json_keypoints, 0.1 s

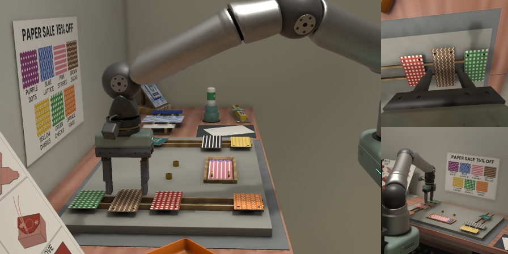R 684 220 58, 0 0 -100, 100 0 0, 63. Base. Camera 490 1142 422, 6 -97 -24, -100 -6 -1
{"arm": {"points": [683.8, 220.0, 177.6, 642.7, 220.5, 57.5, 725.3, 220.1, 57.6]}, "base": [0.0, 0.0, 0.000]}

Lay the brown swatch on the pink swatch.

{"arm": {"points": [683.7, 219.9, 174.7, 642.7, 220.3, 54.6, 725.2, 220.0, 54.8]}, "base": [0.0, -0.2, 0.000]}
